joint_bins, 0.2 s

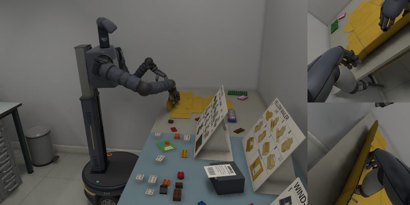R joints 68 24 -90 86 82 -42 -34, 529 35 17, 17 2 -99, 3 100 2, 53, tips 11 18 123, 19 88 125, 4 85 125, -12 86 121, -28 88 109. L joints 7 28 -2 137 28 -100 15, 428 241 110, 0 0 -100, -99 16 0, 46, tips 15 -16 125, 21 -78 125, 4 -78 125, -12 -78 122, -28 -80 109. Torso joints 683. Base. Camera 550 -1775 726, -9 93 -36, 100 8 -5

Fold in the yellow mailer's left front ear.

128 128 128 128 128 128 128 160 128 127 128 128 128 128 128 128 128 128 128 128 128 128 128 128 128 128 128 128 128 128 124 128 128 128 128 128 128 128 128 128 128 128 128 128 128 128 128 128 128 128
